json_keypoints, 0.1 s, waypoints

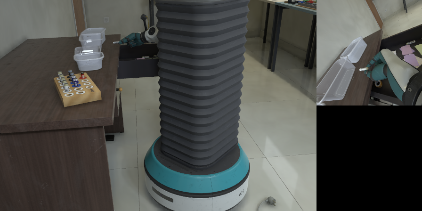R 46 -496 760, 72 -62 -33, -66 -74 -6, 0, tips 15 36 124, 16 58 125, 6 44 67, -10 42 59, -22 41 54. Base. Camera 1106 797 1141, -65 -63 -42, -68 73 -3
{"arm": {"points": [-40.0, -421.7, 799.2, 52.8, -488.2, 760.8, 39.5, -503.1, 759.6], "thumb": [15.0, 36.0, 124.1], "index": [15.9, 57.5, 125.5], "middle": [6.0, 44.1, 67.0], "ring": [-10.4, 41.6, 59.1], "little": [-21.9, 40.9, 54.0]}, "base": [0.0, 0.0, 0.000]}

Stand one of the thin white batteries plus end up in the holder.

{"arm": {"points": [6.5, -390.8, 806.3, 80.8, -482.0, 780.9, 65.0, -490.2, 771.8], "thumb": [15.8, 40.6, 122.9], "index": [16.9, 54.1, 124.2], "middle": [5.9, 44.1, 66.9], "ring": [-10.5, 42.3, 58.2], "little": [-21.5, 40.8, 54.2]}, "base": [-0.1, 0.1, 0.000]}
